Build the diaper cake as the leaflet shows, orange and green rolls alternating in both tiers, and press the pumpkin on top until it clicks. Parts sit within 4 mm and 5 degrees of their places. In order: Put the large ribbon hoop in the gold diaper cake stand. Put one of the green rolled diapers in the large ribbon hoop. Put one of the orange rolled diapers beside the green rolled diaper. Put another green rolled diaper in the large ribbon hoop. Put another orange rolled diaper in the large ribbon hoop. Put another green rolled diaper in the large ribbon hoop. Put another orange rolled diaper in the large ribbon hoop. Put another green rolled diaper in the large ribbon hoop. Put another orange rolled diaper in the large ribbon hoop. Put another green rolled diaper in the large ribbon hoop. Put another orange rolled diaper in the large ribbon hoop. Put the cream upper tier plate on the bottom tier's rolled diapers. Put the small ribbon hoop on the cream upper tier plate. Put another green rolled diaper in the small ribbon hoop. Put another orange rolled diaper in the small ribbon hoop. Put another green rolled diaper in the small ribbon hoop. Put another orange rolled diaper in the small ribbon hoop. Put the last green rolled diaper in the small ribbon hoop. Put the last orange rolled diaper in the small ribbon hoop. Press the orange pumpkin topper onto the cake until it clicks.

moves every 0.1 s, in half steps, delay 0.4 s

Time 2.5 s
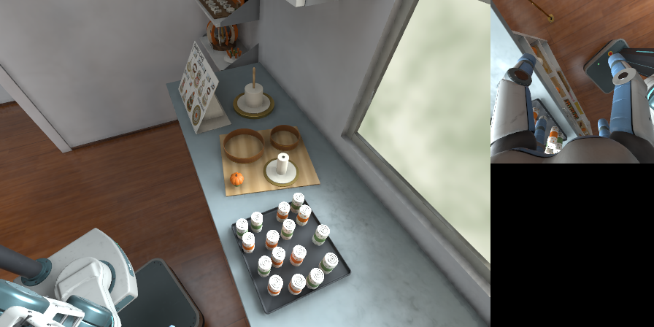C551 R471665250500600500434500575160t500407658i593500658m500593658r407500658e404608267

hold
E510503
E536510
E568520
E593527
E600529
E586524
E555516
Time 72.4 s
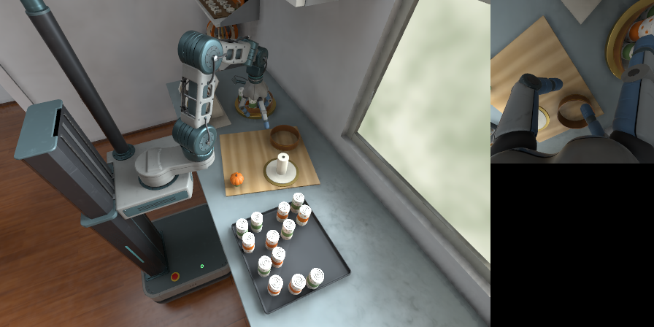C551 R510678470501600501593499536054t500463657i624500638m500536658r376500638e468583419

R506502388498496500500
R505502390
R505502390498498502500
R505502390500498502500e478500440
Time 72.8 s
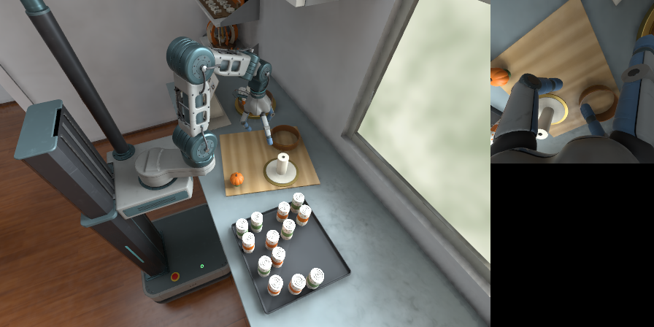C551 R511678447500600500593500538054t500463657i624500638m500536658r376500638e464580403

R505502390500498500500e478500444
R504502389498496500500
R503502389
R505502390498498500500
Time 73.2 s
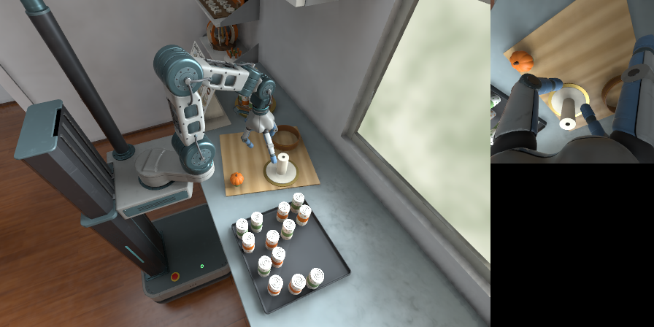C551 R513679421500600500592500540054t500463657i624500638m500536658r376500638e457580387

R506502388500498500500
R504502389
R505502390498498500500
R505502390498496500500
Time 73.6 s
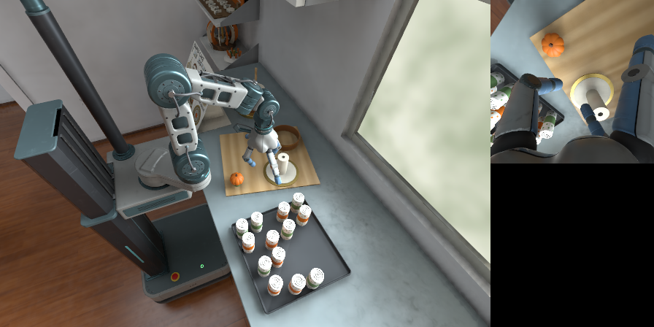C551 R514679397500600500591500542054t500463657i624500638m500536658r376500638e453579378

R505502390
R503502389498498500500
R504502389498498500500
R505502390498498500500
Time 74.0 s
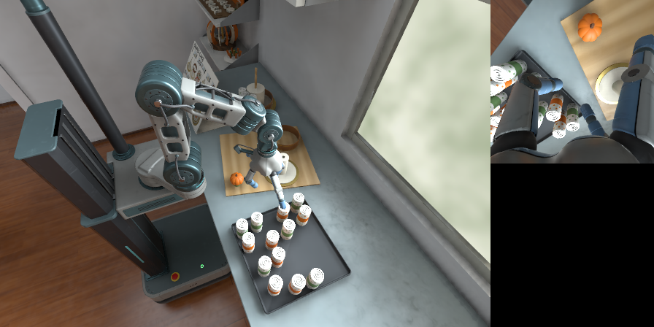C551 R515680376500600500590500544054t500463657i624500638m500536658r376500638e452580372

R505502390500498500500
R505502390500498500500
R503502389498498498500
R503502389498496498500
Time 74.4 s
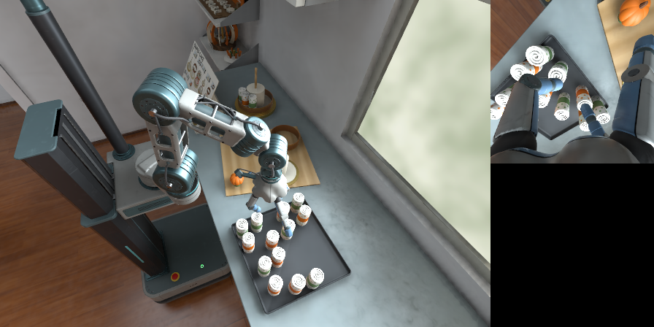C551 R517680350500600500589500546054t500463657i624500638m500536658r376500638e456580363

R505502390
R505502392498498500500
R504502398498498500500
R504500416
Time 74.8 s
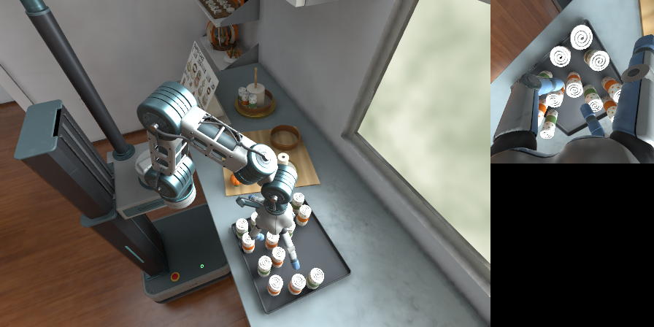C551 R518681329500600501588500548054t500463657i624500638m500536658r376500638e460582355

R502502442
R502500468498498500500
hold
hold
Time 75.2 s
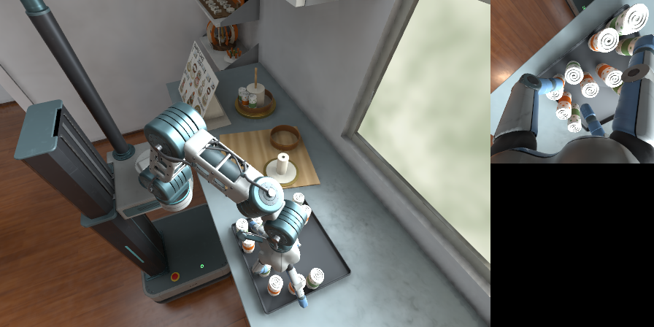C551 R519681307500600501587500550054t500463657i624500638m500536658r376500638e465587344

hold
hold
hold
R500510500
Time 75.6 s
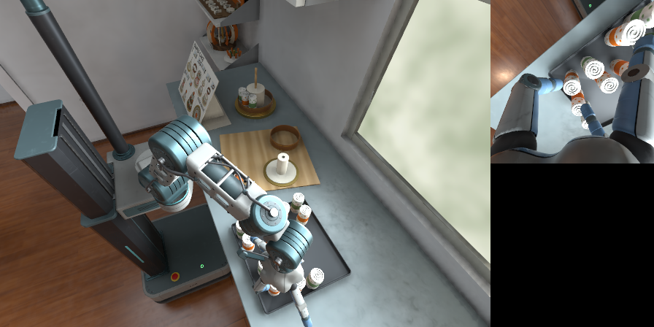C551 R520681298500600501586500551054t500463657i624500638m500536658r376500638e467590339

R500520500
R500536500
R500544500t500506500m500494500e506512487
R500540502t500502500m500498500
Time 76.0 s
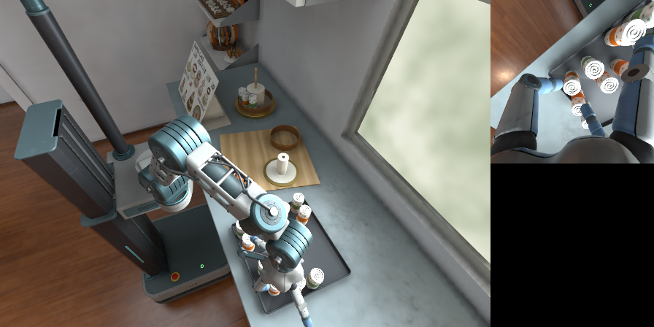C551 R520681298500600500586500551054t500463657i624500638m500536658r376500638e466590339

R500526500t500502499i499500501m500497499r501500501
R500514500t500505500i500500499m500495500r499500500
Rt500505500
Ri501500499
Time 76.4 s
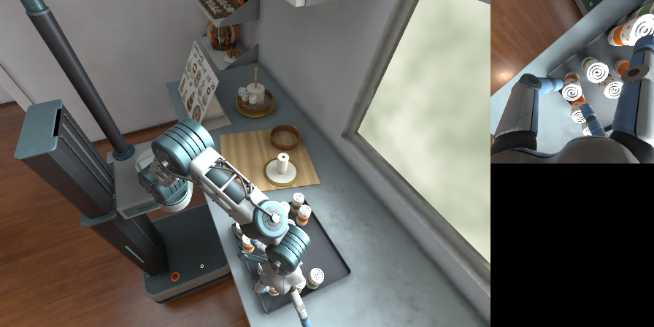C551 R520688298500600500586500551051t500465658i624500638m500535658r376500638e468591337

Rt500505500m500495500
Rt500501500i500500501m500497499r501500501
R500492500t500501499i496500503r502500502
R500478500i495500504r503500503
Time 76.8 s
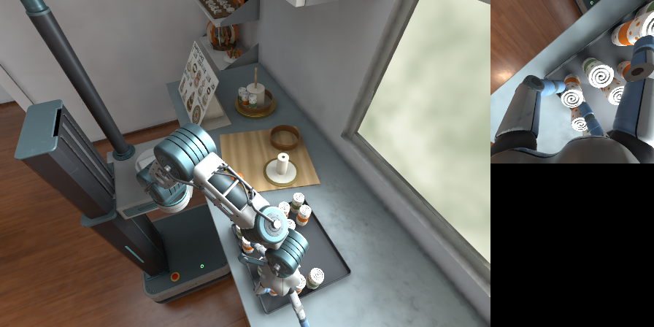C551 R520692298500600500586500551041t500470657i623500638m500530657r376500638e469592336

R502452502i496500504m500498499
R500424502i497500502
R500404500
R500396500
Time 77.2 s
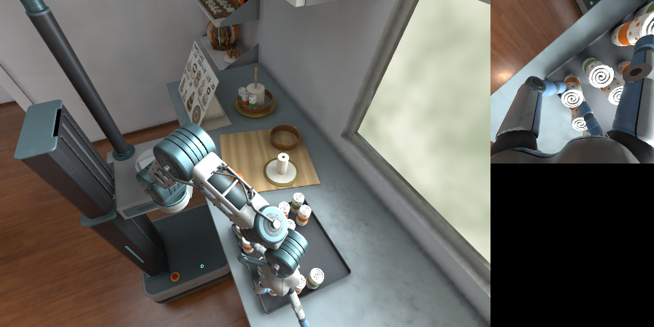C551 R520691298500600500586500551039t500471658i622500640m500529658r377500639e468592337

R500404512
R500426530
R500454557500498500500
R502480587500494500500
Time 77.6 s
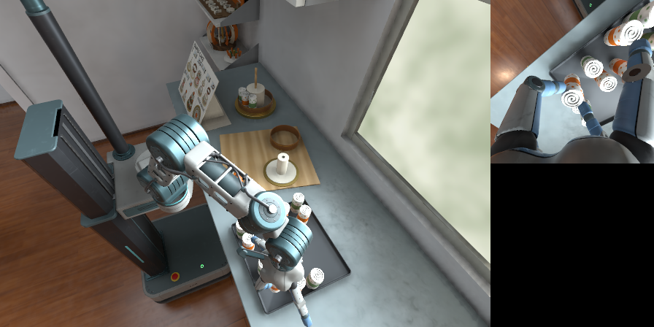C551 R520677298500600500586500551039t500471657i618500643m500529658r379500641e465589340

R503494605500494500500
R502498611502494502500e473482547
R503498609502494502500e474486543
R500500611502494500500e476490543
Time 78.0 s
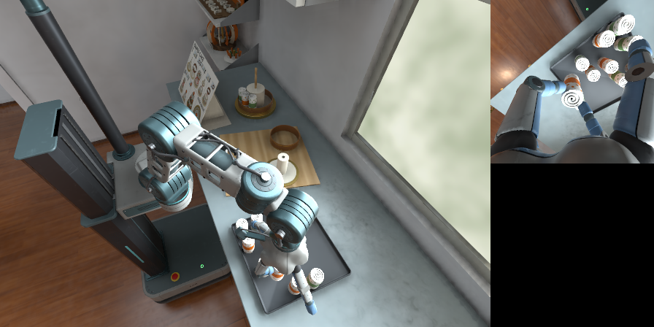C551 R520661304501600500586500551039t500471657i618500642m500529658r379500641e461585346

R502500613502494500500e478492541
R502498613502492500500
R503498609502492502500
R502498611502494502500
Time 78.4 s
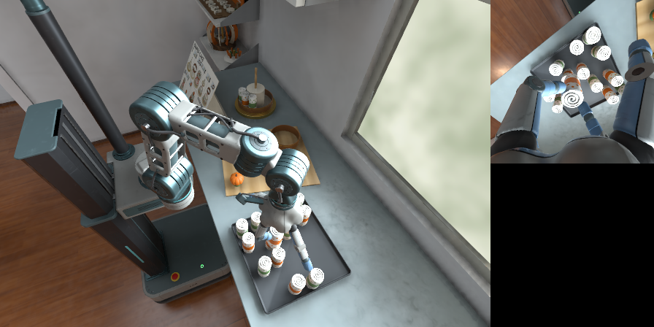C551 R520660327500600499583500555039t500471657i618500642m500529658r379500641e455581357

R502500611502494500500
R500500611500494500500
R500498611500492500500
R502498611502492500500
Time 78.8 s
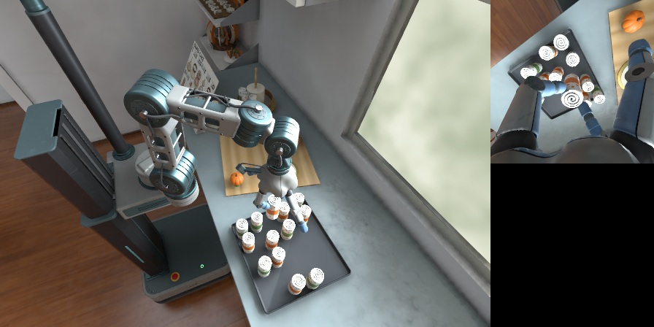C551 R520660351500600499581500559039t500471657i618500642m500529658r379500641e450580365

R502498611502494500500
R502498611502494500500
R502498611502494500500
R502500611502494500500
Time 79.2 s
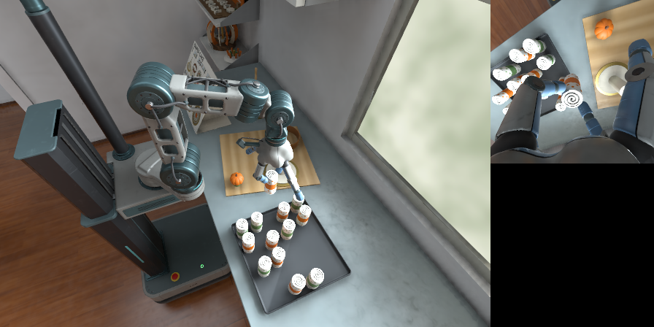C551 R520660374500600499578500563039t500471657i618500642m500529658r379500641e449579372

R503500609502492500500
R502498611500492500500
R502498611500494500500
R502500611502494500500e536502545
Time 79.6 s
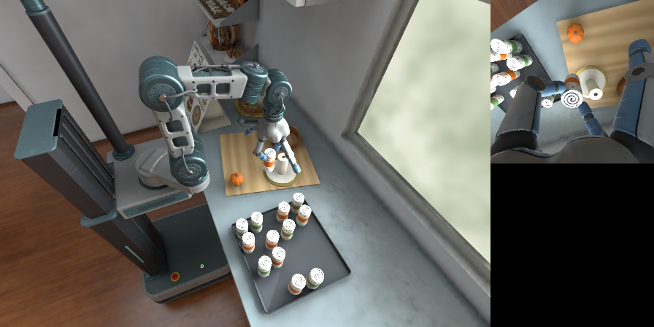C551 R520660398500600499575500566039t500471657i618500642m500529658r379500641e452579378

R501500609502494500500e536504547
R501498609502492500500
R502498613
R502500613500494498500
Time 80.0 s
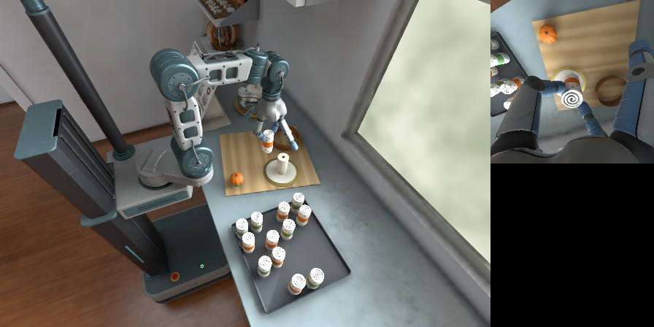C551 R520659422500600499572501569039t500471657i618500642m500529658r379500641e458579388

R503500609500494498500
R501498609502492500500
R502498611502492500500
R502500611502494498500
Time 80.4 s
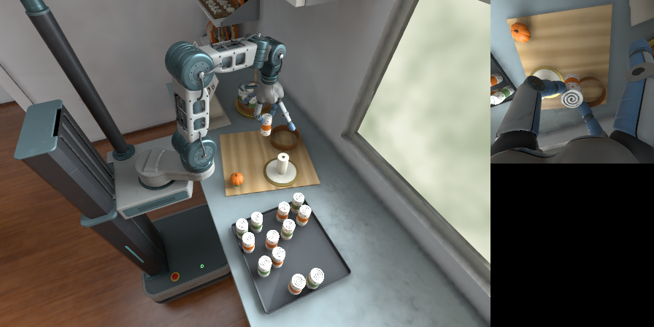C551 R520659445500600499569501573039t500471657i618500642m500529658r379500641e466581400

R500500611500494498500
R500498611500494498500
R502500611502494500500
R502500611502494500500
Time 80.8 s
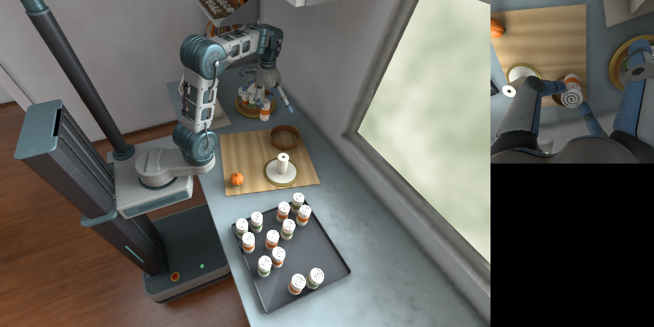C551 R520659469500600499565501576039t500471657i618500642m500529658r379500641e472584417

R502502603502494498500
R501506595500494498500
R500524573500494498500
R500552542
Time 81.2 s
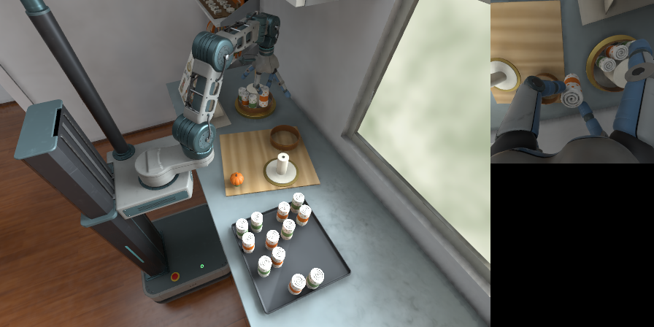C551 R521659496499600499561501579039t500471657i618500642m500529658r379500641e478592441

R502560516
R502548502
R500530500
hold
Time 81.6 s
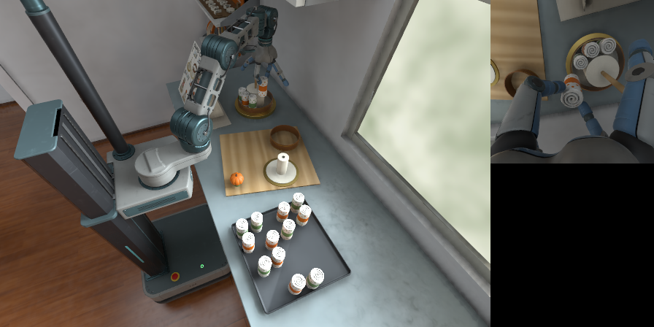C551 R520661512500600499558501581039t500471657i618500642m500529658r379500641e479600454

hold
hold
hold
hold
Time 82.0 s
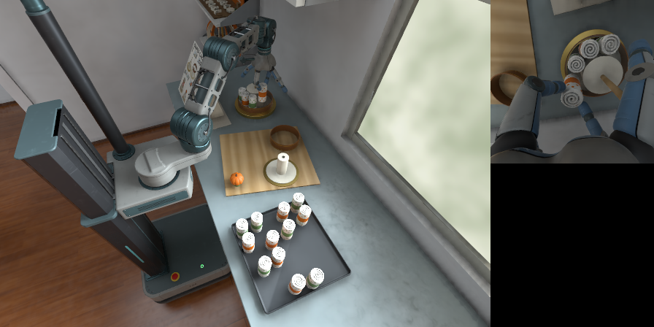C551 R520671515500600499558501582039t500471657i618500642m500529658r379500641e480602456

R498510502
R493522505502500500500
R491538505
R493548503
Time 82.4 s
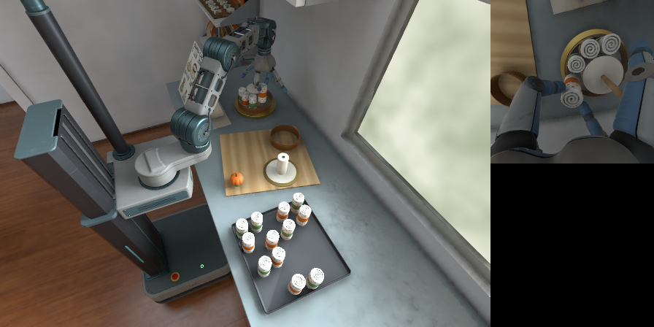C551 R520671515500600500558500581039t500471657i618500642m500529658r379500641e480602455

R498554502
R500550500e510516501
R500536498
R500522500t500501500i501500500
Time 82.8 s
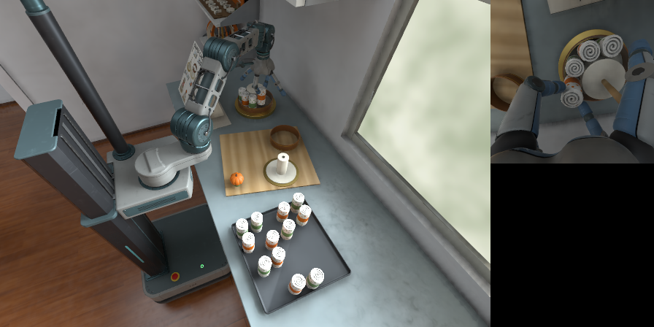C551 R519677515500600500558500582039t500471657i618500642m500529658r379500641e480602455

R500510500t500501500m500499500
R500504500t500499500i499500500m500501500
Rt500497500i499500500m500503500
R500500500
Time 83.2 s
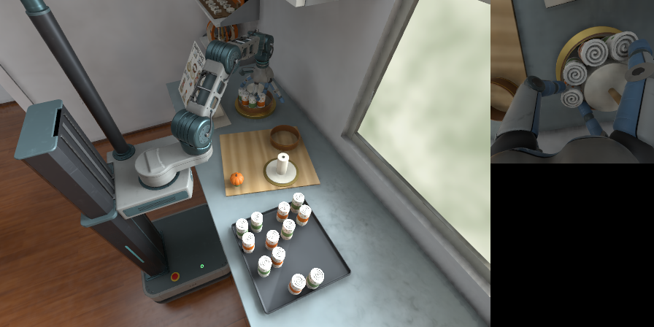C551 R519686515500600500558500581039t500471657i618500642m500529658r379500641e481605456

Rt500499500
hold
hold
R500486500i501500500m500501500
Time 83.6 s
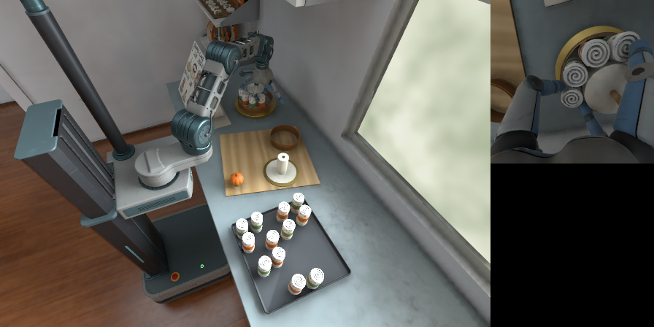C551 R519687515500600500558499582043t500469657i618500642m500531658r379500641e481605456

R500470498t500496500i503500498m500505500r499500499
R502454486t500495500i503500498r498500498
R505452466i504500497m500503500
R509466437498498502500r498500498
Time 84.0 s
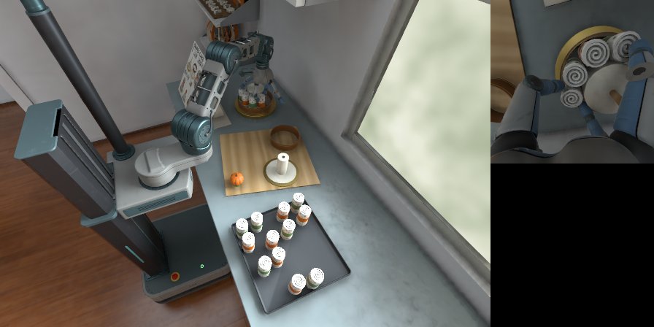C551 R519686516500600500558499581045t500468657i619500642m500532658r379500641e481605456

R513486411498496502500i502500498
R515498397500494500500
R513500391500494500500
R514502389
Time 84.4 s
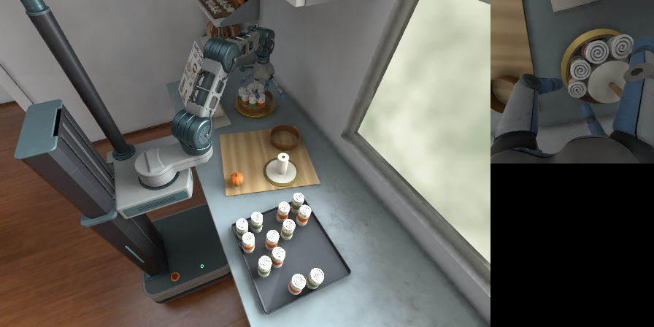C551 R520678509500600500557500582054t500464657i623500639m500536658r377500639e480599449

R515502391500496502500
R515502391500494502500
R513502391498494500500
R513502391498496500500
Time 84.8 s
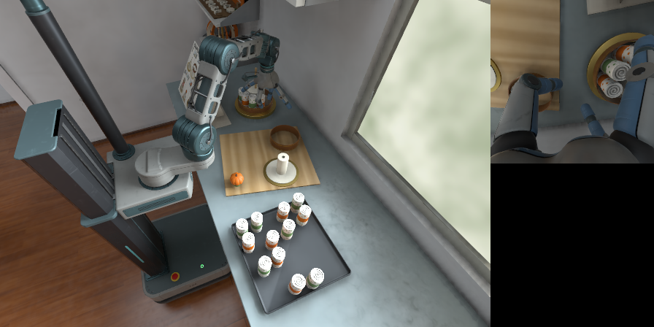C551 R523678489501600500555499584054t500463657i624500638m500536658r376500638e480593436

R515502391498496502500
R516502389500496502500
R515502391500494500500
R513500391e491494432
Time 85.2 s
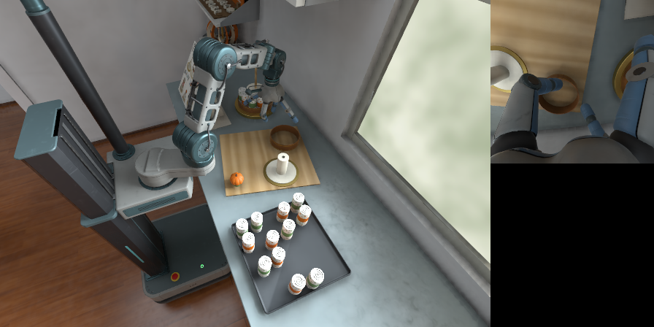C551 R526678466501600501551499586054t500463657i624500638m500536658r376500638e479587420

R515502391498496500500
R515502391498496500500
R515502391498494502500
R513502391500494502500
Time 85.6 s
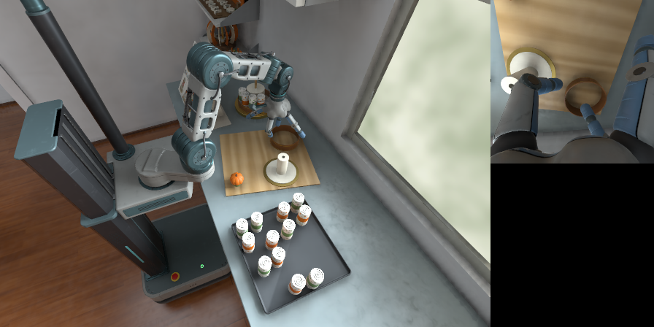C551 R530679443500600501548499588054t500463657i624500638m500536658r376500638e476584405

R513502391500496500500
R515502391500496500500
R515502393498496500500
R515502391498496500500
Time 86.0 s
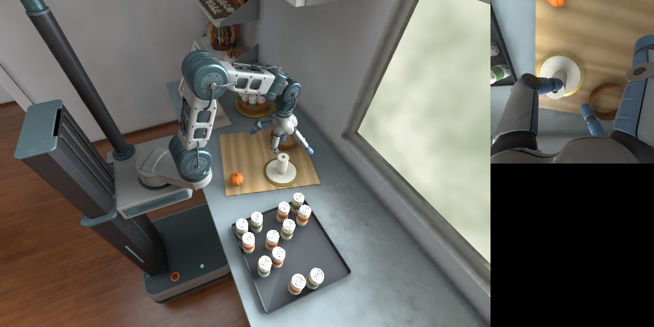C551 R533679420500600500544500590054t500463657i624500638m500536658r376500638e474583392

R513502391498496500500
R513502391500496500500
R515502391500496500500
R513502391498496500500
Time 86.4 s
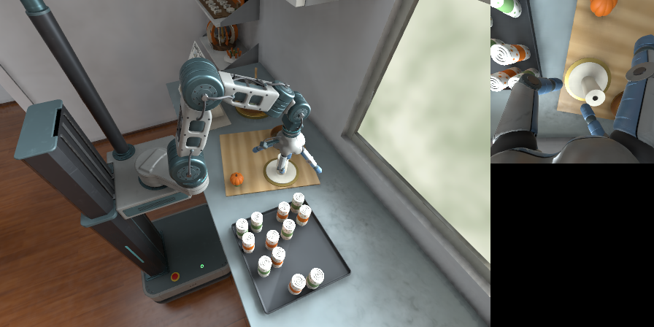C551 R537680394500600500541500591054t500463657i624500638m500536658r376500638e473583380

R513502391498494500500
R515502391
R515502391500496498500
R515502391500496498500
